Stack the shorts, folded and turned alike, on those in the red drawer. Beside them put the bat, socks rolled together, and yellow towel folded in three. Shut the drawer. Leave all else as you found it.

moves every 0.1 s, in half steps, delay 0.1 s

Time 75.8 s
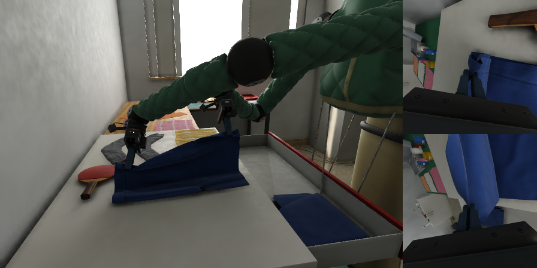C519 R526575469511573432489569572004e585584604 L435594438493571430489569571008e533504407

R513466431510500502500 L509484459510498500500e502494472
R515470430510500502500 L508486461512498500500
R513474429512500502500 L508488461512498500500
R512480435512500502500 L508490463512500500500
R511486447510500502500 L507494471510500500500
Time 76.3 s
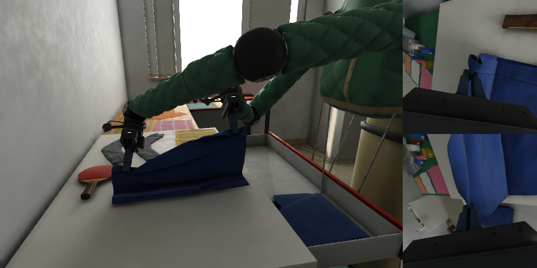C519 R528567450510579440488561578004e571584585 L436591427494578438488561578008e534500392

R510490461506500503500e479500452 L507496479
R508492473504500503500 L504496486504498501500
R503496494502500500500 L503496496502500500500
R500498514498500500500 L501498506498500500500
R497502530494500499500 L502500512496500501500
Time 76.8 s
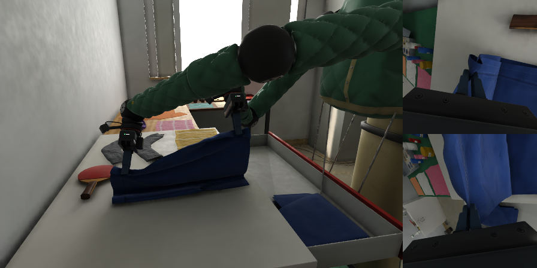C519 R529566443509582443488558581004e566584575 L437591423494581441488558581008e536500385

R498506540494500499500 L501500518494502501500
R496510548492500499500 L498502522492502501500
R493514554490500498500 L498506524490502500500
R493520558490500498500 L498508526490502500500
R493522556490500498500 L500508526490502500500e489520567
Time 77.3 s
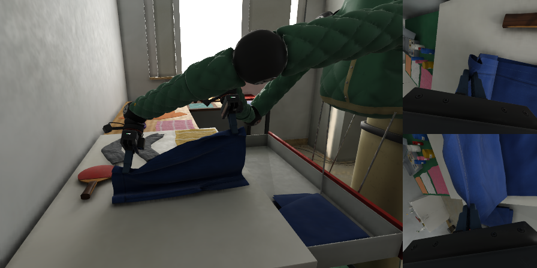C519 R528569456510577437488564576004e573585587 L436593429493576436488564576008e535501392

R494526552490500498500 L500510524490500500500
R494528550490500498500 L498510522490500500500
R494534548490500498500 L498514522490502500500
R495536544490500498500 L498512522488502500500
R497542542490500498500 L498514522488500498500
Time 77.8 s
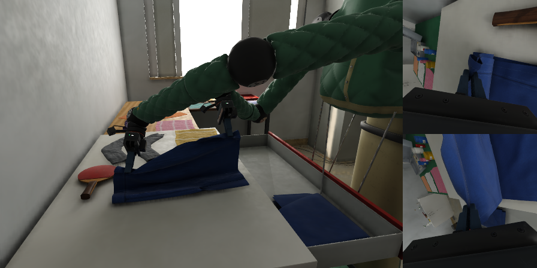C519 R525578470511571430489571570004e585585602 L435596436493570429489571570008e533504404

R498542538490500498500 L499516520490500498500
R496548536490500498500 L501518518490502498500
R497548530490500498500 L501516516492502501500
R500550526492500499500e539512510 L500518514492500501500
R500556524492500499500 L500520512492500499500
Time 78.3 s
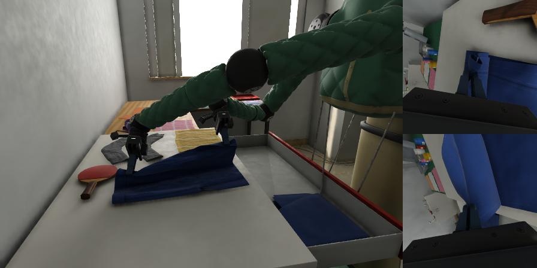C519 R524590480512564424490577563004e598586612 L434601441494563423490577563008e533510417

R498556522492500499500 L502520512492500499500
R497554520492500499500 L502518511492500501500
R500548514494500499500 L504518511494502499500
R502538511496500499500 L503512507496502499500
R503528505496500499500 L504508501496500499500
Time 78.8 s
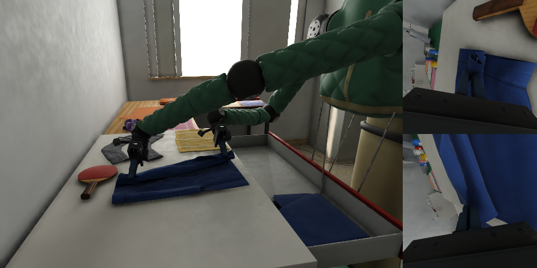C519 R523605485513559420491581558004e608588614 L434607445494558419491581558008e535518430

R502520502 L506506501
R500510502 L504500499
R502502500
hold
hold
hold
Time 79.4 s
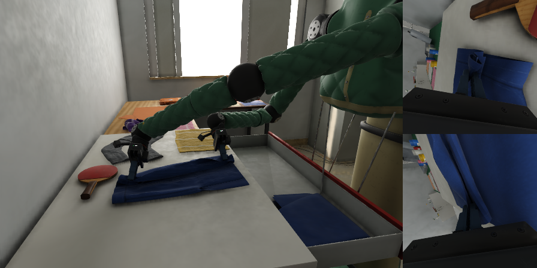C519 R523609486513558419491582557004e610589614 L434609446495556418491582557008e536520434

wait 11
R503488496 L505492497
R503478494502500500500 L505486495502500500500
R504466490504500501500 L505480493506500501500
R505458485506500501500 L506476489508500501500
R507446479508500501500 L506472487510500502500e494484487
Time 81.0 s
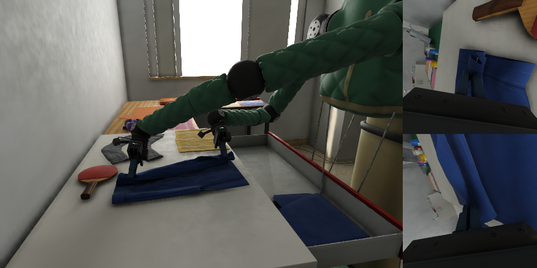C519 R523604485513559421491580559004e608588614 L434606445495558419491580559008e535518431

R508440477510500502500 L506468485510500502500e493480483
R506434473510500502500 L505462483510498502500
R507436471512500502500 L505466483512498500500
R507436467512500502500 L505464481512498500500
R510440465512498502500 L507468479512498500500
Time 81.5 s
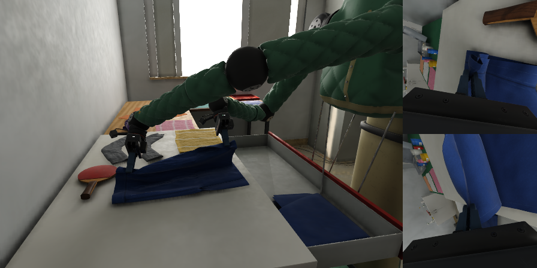C519 R524589478511567427490574567004e598586611 L434599441495566425490574566008e533509417

R510442463512498502500 L506468477514500500500
R510444461512500502500e443498454 L506468475514500502500
R511448459512500502500 L508470475512498502500
R511448455514500502500 L506470475514498500500
R510448453514500502500 L506470473516498501500e503488468
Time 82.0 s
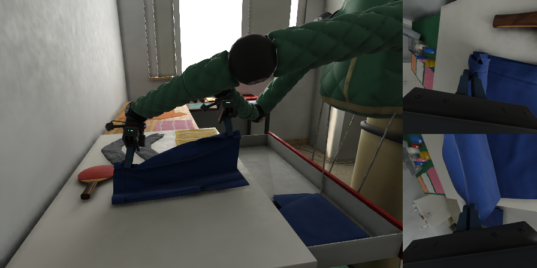C519 R526575468510575435489566574004e584585602 L435591435495574433488566574008e533503402

R510454451514500502500 L507476469514498500500e505490470
R512458449514500502500 L507476469514498500500e504494472
R513460445516498503500 L507474469514500500500
R513462443516498503500 L507476467514500500500
R513464441514500502500 L510480465514498498500
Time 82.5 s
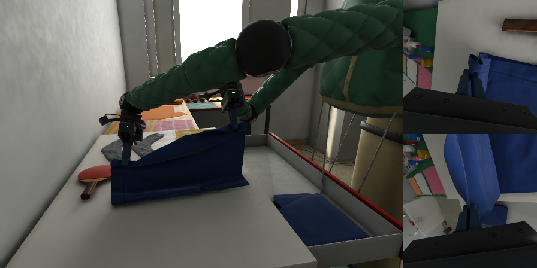C519 R528564455509583445487555582004e568581587 L436585428496582444487556582008e535497388

R513466441514500502500 L510482465514498498500
R513470441514500502500 L507484467514498500500
R510476449512500502500 L507486471512500500500
R509480457510500502500e457470455 L506486475510500500500
R509486469508500501500e457464477 L505488483508500499500
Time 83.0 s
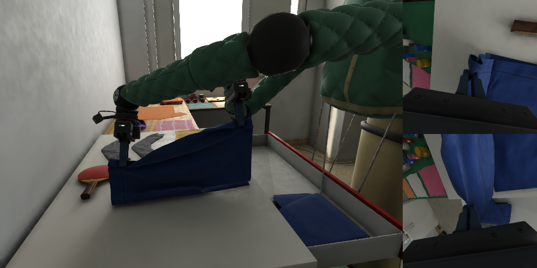C519 R531557440507589455486545588004e554576568 L438582419497589454487545588008e539495375

R507488479506500501500e465468488 L504492488
R506492491e481482495 L503496494502498500500
hold
hold
hold
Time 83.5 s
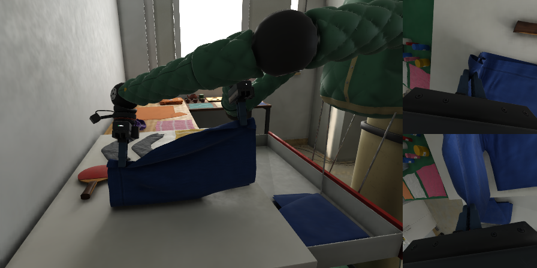C519 R532556436507591458486542590004e547570564 L438581417498590457486542590008e541495371

hold
hold
hold
hold
hold
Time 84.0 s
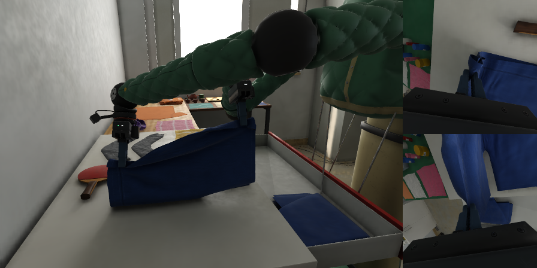C519 R532556436507591458486542590004e547570564 L438581417498590457486542590008e541495371

hold
hold
hold
hold
hold
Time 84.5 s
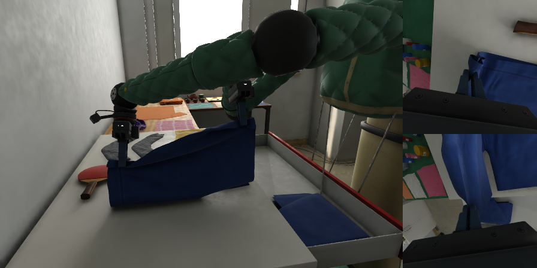C519 R532556436507591458486542590004e547570564 L438581417498590457486542590008e541495371

hold
hold
hold
hold
hold
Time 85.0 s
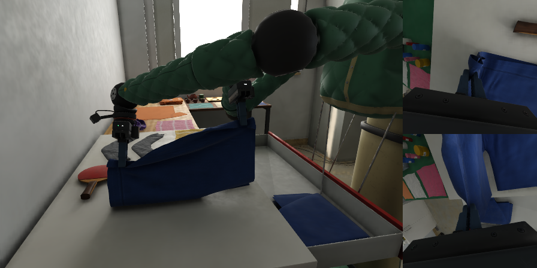C519 R532556436507591458486542590004e547570564 L438581417498590457486542590008e541495371

hold
hold
hold
hold
hold
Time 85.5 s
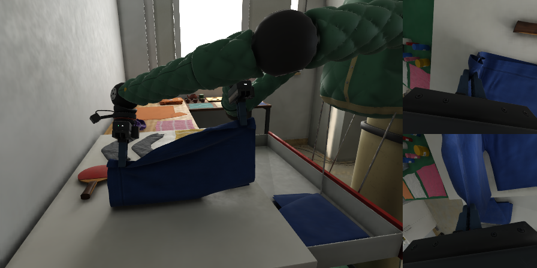C519 R532556436507591458486542590004e547570564 L438581417498590457486542590008e541495371

hold
hold
hold
hold
hold
R503502505500500500500 L502500502498502502500
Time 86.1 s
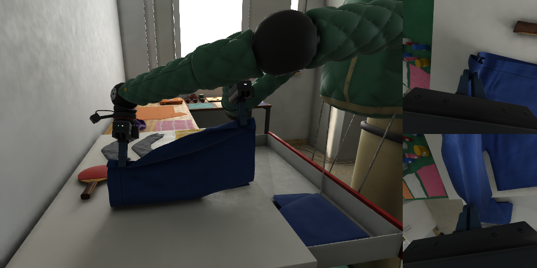C519 R532556436507591458486542590004e547570564 L438581417498590457486542590008e541495371

R502508511498500500500 L501504506496502501500
R501514518496500499500 L502508512494500501500
R500518526494500499500 L501510516492500501500
R499526532494500499500 L499514520492502501500
R499530534492500499500 L498516524490502500500
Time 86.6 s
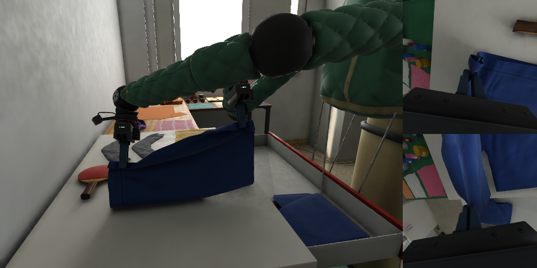C519 R531559439507589456486545588004e551572569 L438583419497588453486546588008e540496374

R498532536490500498500 L498516524490502500500
R500532538490500498500 L498516522490500500500e482518562
R498530536492500499500 L499514520490500500500
R498532536490500498500 L499512520490502500500
R498532536490500498500 L501514520490502500500
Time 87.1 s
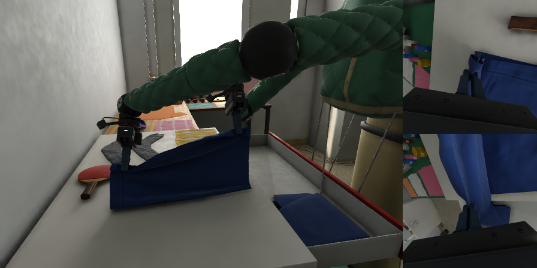C519 R530568449508585449487552584004e561577583 L437588425497584445487554583008e536498384

R498532536490500498500 L499512520490500500500
R497532534490500498500 L498512522490500500500
R496532536490500498500 L499514520492502501500
R498532536490500498500 L499514520492502501500
R499530534490500498500 L499512518492502501500
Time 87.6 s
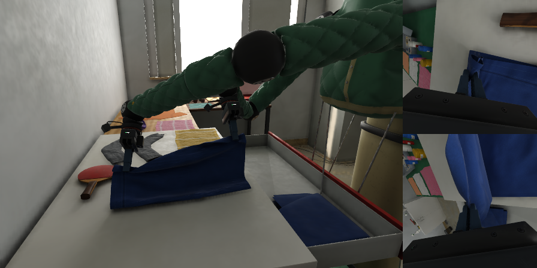C519 R529577459509580441488560579004e572580597 L436593431496579438488561578008e534502395

R497530534490500498500 L501514520490502500500
R496532536490500498500 L499514520490500500500
R496530536490500498500 L499512520492500501500
R499530534490500498500 L499512520492502501500
R496532536490500498500 L501514520490502500500
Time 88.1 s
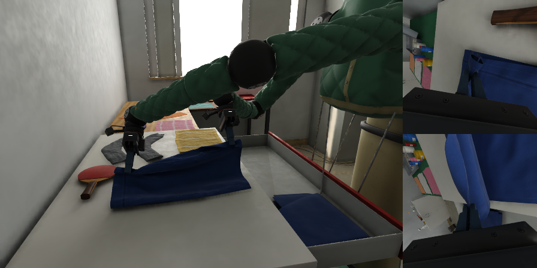C519 R527586468510574434489567573004e583581608 L435597436496573432488567573008e533506405

R496530536490500498500 L500514522490502500500
R498528536492500499500 L499512520492502501500
R498530536492500499500 L499512520492502501500
R496532536492500499500 L501514518492502501500
R496530536490500498500 L501514520492502501500
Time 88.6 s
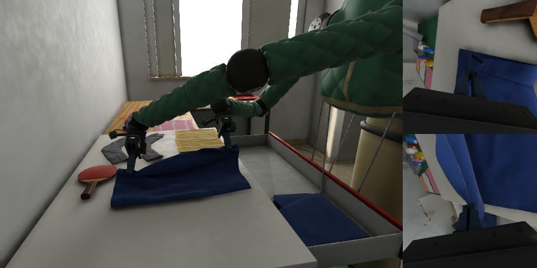C519 R526595478511568428490573567004e594580618 L434601442495567426489573567008e533511417

R498528536490500498500 L499512518490502500500
R498530538492500499500 L500514522490502500500
R498530538492500499500 L501514520492502501500
R498528536492498499500 L501510518492504501500
R499526530492498499500 L502510514492504501500
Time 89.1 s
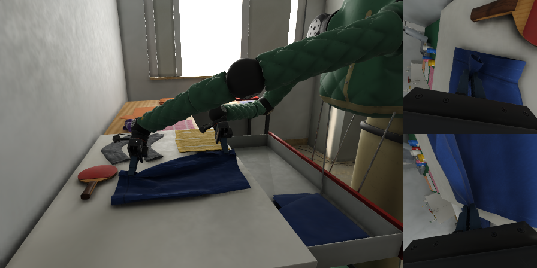C519 R524603489512562422491579561004e602579625 L433606449495561421490579561008e535517431

R498520524494500499500 L502508512494502501500
R501516518496500497500 L503504507496502501500
R502508512 L505500505
R503502507 L506500499498500500500
hold
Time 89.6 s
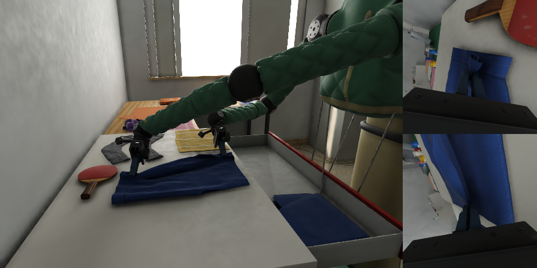C519 R523609495512558419491582557004e607578628 L433609452493557418491582557008e537522441

R504498499
L505494493500502502500
hold
hold
L507494497
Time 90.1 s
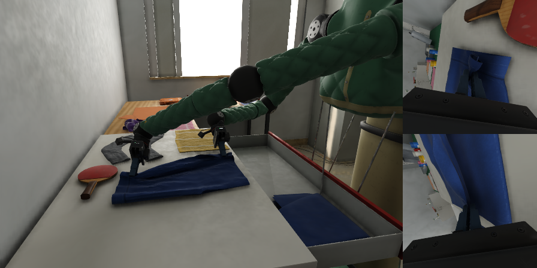C519 R523609496512558419491582557004e607578628 L433609453493556417491582556008e537522442

R502496498500500500500 L507496493
hold
hold
hold
R504496499500498500526 L505496495500500500522
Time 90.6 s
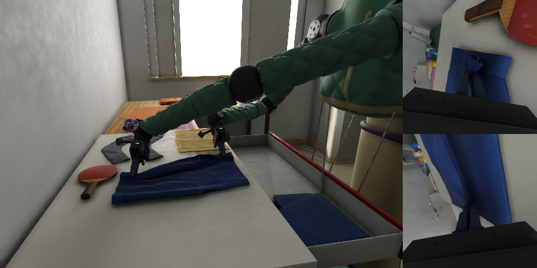C519 R523609496512558419491582557004e607578628 L433609452493556417491582556008e537522441

R504498499
hold
hold
hold
hold
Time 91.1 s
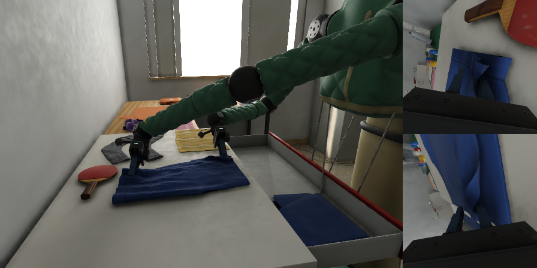C519 R523609496513558419491582557030e607578628 L433609452494556417491582556030e537523442

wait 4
R503496496
R505496495
hold
hold
R502498500 L508494499502500500500
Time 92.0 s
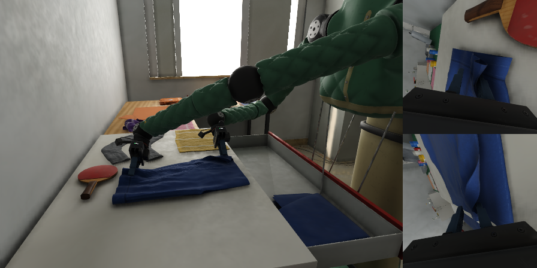C519 R523609495513558419491582557030e607578628 L433609452493556417491582556030e537523442

R501496508502500500500 L507492509504500501500
R499494518506500501500 L505492521506500501500
R495492530510500502500 L505490533514500502500
R494490539514500502503 L504488539520500503503
R490484547522500503500 L502484541526502504500
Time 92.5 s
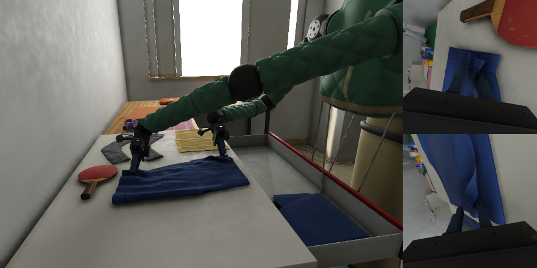C519 R522609500512562422491579561030e606576630 L432608458493562422490578562030e537522443

R490478549527498506505 L503480547532502503506
R488472551529494511500 L501470545534502501500
R491470543528490513504 L505466543531506499504e492478487
R488466539528486515500 L510464536527508496500
R487464532526484516505 L514460527527508494505
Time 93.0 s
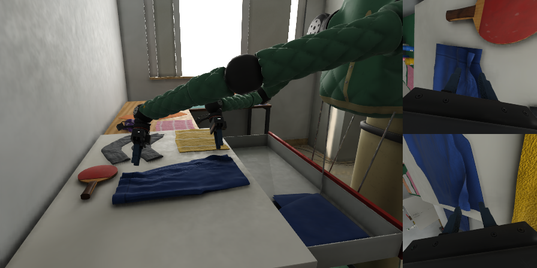C519 R519603513509580440481560577040e600565639 L432602470490580441492559581040e534514432

R490470523524480514500 L518464511523510494500
R489472517522478514504 L520462499521514493504
R488472512520476513500 L524464492520518491500
R486474512518474513504 L527464486518520489504
R486478510518474513500 L529466484514522488500
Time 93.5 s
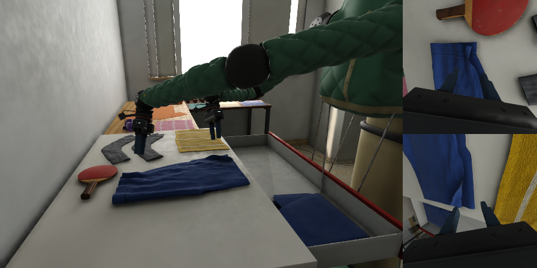C519 R515595519508591459458540582054e590557640 L437594472490591459507541591053e532508413

R484478510516474513504 L527468480512524488504e505488456
R483480507514472512500 L530470478512526488500e505488456
R481480507514470512504 L532470475512528488504
R483482503515470510500 L533474471512528488500
R481480503513470510505 L534476467512528490505
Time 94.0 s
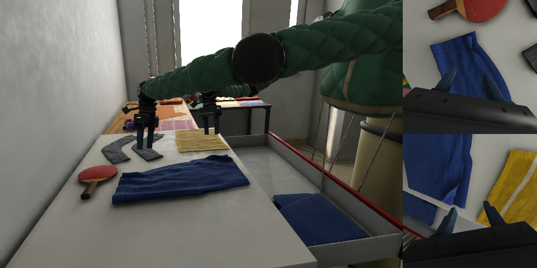C519 R510591521505596474434523572061e581552638 L444586467492596472533529590061e534503395

R480482501511472510500 L536480467512528490500
R478482500510470512500 L538482466512530490500
R478484498511470510500 L540484464509530491500
R474484498511468508500 L541486458509532493500e521496445
R475484494509468508500 L542488454509532493500
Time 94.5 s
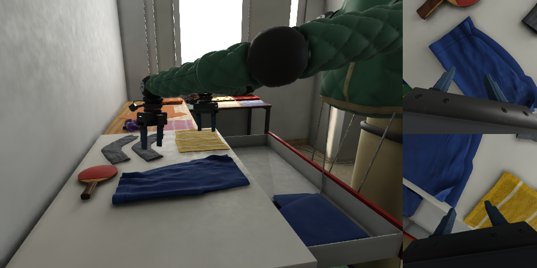C519 R504587522502599485416510553066e573549635 L454582458494598484558517580066e540501376

R473484492509470508500 L542490452509532493500
R473486492509470506500 L542492450509532493500
R473486492507470505500 L541490448507532493500
R473486492507470505500 L541492444505532493500
R475488490508470503500 L541492446505532495500e528498454
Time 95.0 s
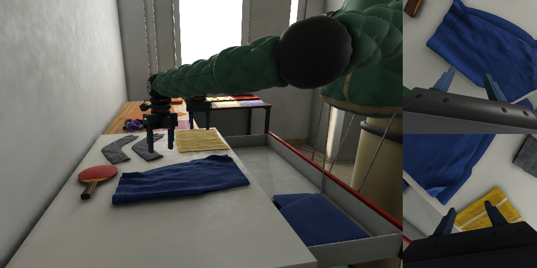C519 R496584520500600493404502527066e564546630 L464580445496600493580508560066e548500357

R474490488506470503500 L543494444505534495500e532496450
R474490486506472503500 L541492444505534497500e532500454
R474492488506472501500 L542496440505534497500e536500451
R474492486504472501500 L540496442505532497500
R478494486504474501500 L537496447503528496500
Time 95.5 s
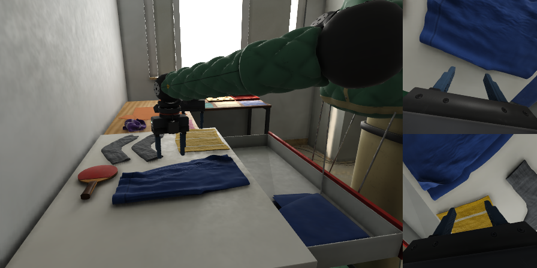C519 R488582517500600498400500500066e557543624 L474579430498600498595503532066e559497341

R482494489502480500500 L531496456503524496500
R487496492502486500500 L523496467502518498500
R491496494502490500500 L518498479500512500500
R497496495 L510498487500506500500
R500496498500498500500
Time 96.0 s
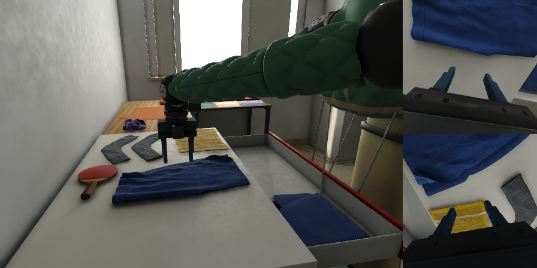C519 R484582515500600500401500485066e552541620 L481579421499600500599501515066e567497332

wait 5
L502498498
hold
hold
hold
R510498489500500502500 L502496498
R518498479499500504500
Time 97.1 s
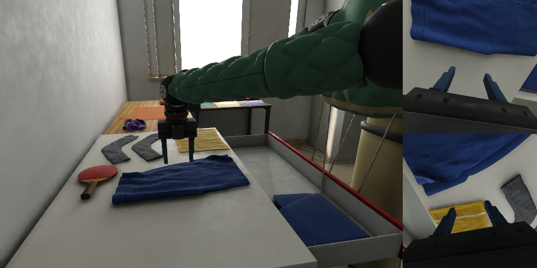C519 R484581515500600500401500485066e552541620 L481579421500600500599500515066e567497331

R526498466499500506500
R531500456499500506500
R541504446499500508500
R549508437498500510500
R553512434498500512500
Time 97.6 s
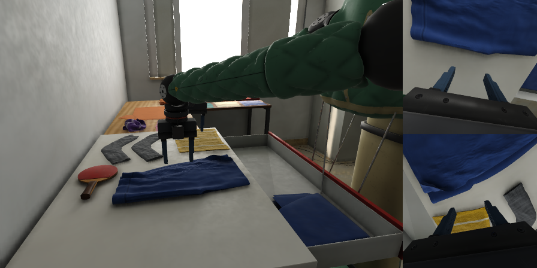C519 R490582505495600499401495485066e552545616 L481579420500600500599500515066e567497331

R553516438498500510500
R554522440499500508500
R556530444499500508500
R556536452499500508500
R559544459499500506500
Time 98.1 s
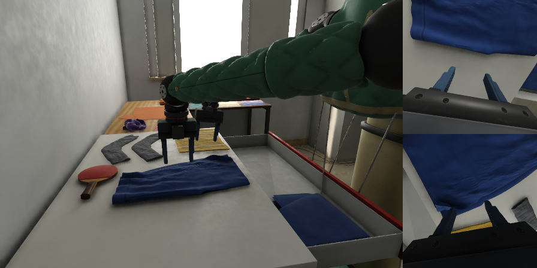C519 R504588489486599498402486485066e552553608 L481579420500600500599500515066e567497331

R553552472499500504500
R550562482
R537560494
R527554498
R516538501
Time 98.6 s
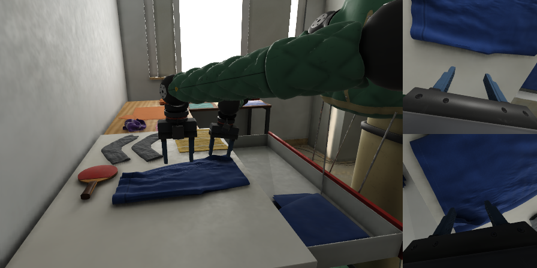C519 R517603482483599498403483485066e557562604 L481579420499600500599500515066e567497331

R512528500
R508514501
hold
hold
hold
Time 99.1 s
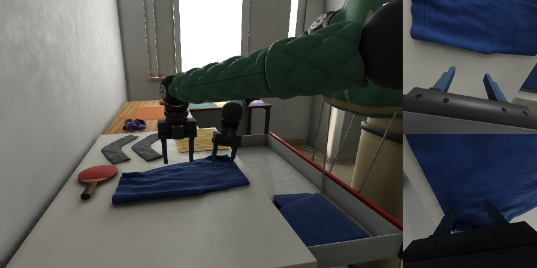C519 R520610482483599498403483485066e560565605 L481579420500600500599500515066e567497331

hold
hold
R500498502
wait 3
R500502510
R499506520
R497508532
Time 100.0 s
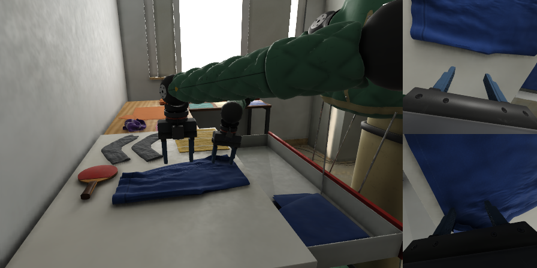C519 R519610482483599498403483485066e560564605 L481579420500600500599500515066e567497331

R496506540
R495502546
R497498546
R497498544
R495498544
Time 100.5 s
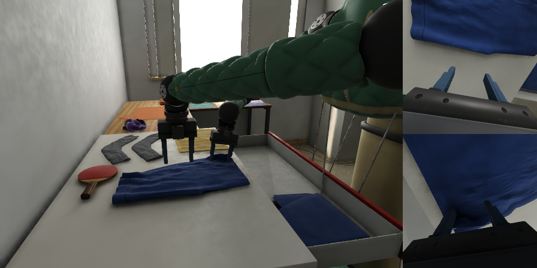C519 R518612493483599498403483485066e564561615 L481579420500600500599500515066e567497331

R495496546
R495496546
R495494546
R495492544
R493486541
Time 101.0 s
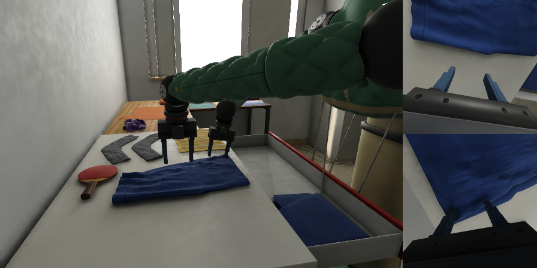C519 R516611505483599498403483485066e568556625 L481579420500600500599500515066e567497331

R492478537
R491468529
R491462519
R492466511
R495474505
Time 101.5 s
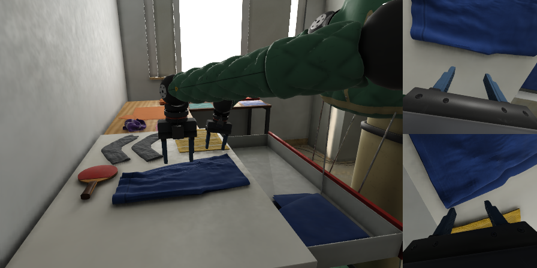C519 R513605514483599498403483485066e570550632 L481579421500600500599500515066e567497332

R498484502
hold
hold
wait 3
R505498497
hold
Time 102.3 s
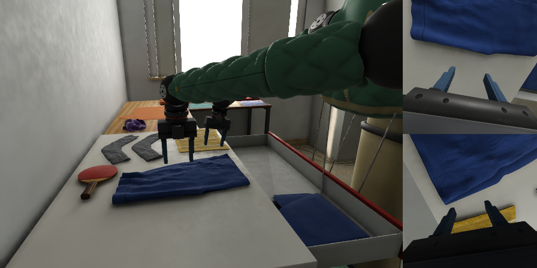C519 R512602514483599498403483485066e569548632 L481579421500600500599500515066e567497332

hold
hold
R495494493500500498500 L505502505
R486490488501500496503 L508506511500500500503
R475484480501500494500 L513510518
R468482475501500492504 L515514523500500500507
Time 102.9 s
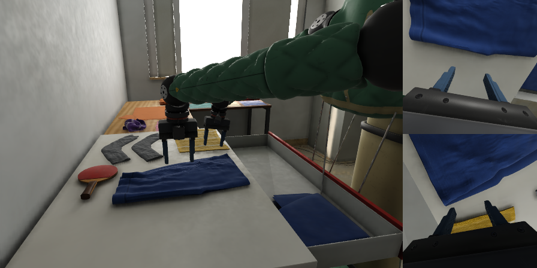C519 R511602513485599498402485485069e568549631 L481580422500600500599500515066e567497332

R459482465502500490500 L518522529
R454484458502500490503 L521526532500500500503
R449486453501500492500 L521532532e482520525
R451490452501500492500 L520534529
R454496448501500492500 L518534527
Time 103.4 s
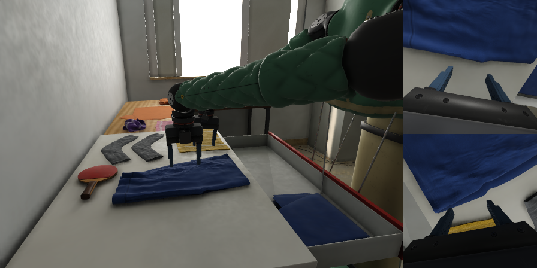C519 R499598504493600499401493485076e557550618 L485587429500600500599500515076e565501335

R456500446501500494500 L517536523
R458508445501500496500 L515538521
R460510445501500496500 L513538518
R467512450 L510532516
R474512457500500498500 L508528511
